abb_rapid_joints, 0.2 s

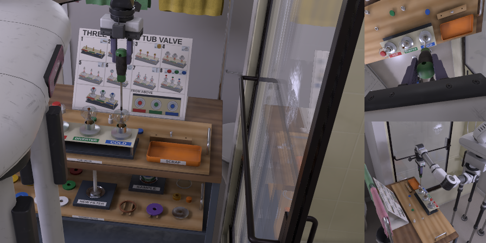R joints -13 109 68 102 66 106 -84, 570 -297 1168, 0 1 -100, -22 -98 -1, 31. Torso joints 670. Base. Camera -644 -339 1700, 85 -10 -52, -8 -99 7
MoveAbsJ [-13.2,108.7,68.0,102.3,65.9,106.4,-83.6], vmax, fine, tool0;
g_MoveTo 30.7;
Set_torso [669.9];
Set_base [0.0,0.0,0.0];

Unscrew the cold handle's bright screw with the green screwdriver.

MoveAbsJ [-13.1,107.7,67.5,102.6,66.5,106.9,-54.8], vmax, fine, tool0;
g_MoveTo 21.3;
Set_torso [671.0];
Set_base [-0.1,0.0,0.0];
